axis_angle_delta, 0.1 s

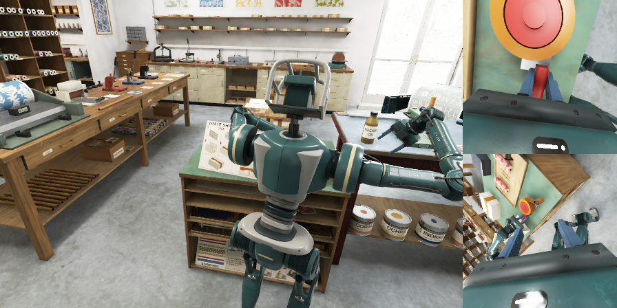R 393 -337 320, 25 56 -79, -33 -72 -61, 70. L 449 42 53, 10 -32 -94, -96 -28 0, 22. Base. Camera -887 -224 786, 79 42 -44, 47 -88 1

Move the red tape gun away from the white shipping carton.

right position: 0.0 0.0 0.0
left position: 0.0 0.0 -2.1; rotation: -0.79 -0.61 -0.11 0.6; gripper: 0.0
base: 0.0 0.0 0.0
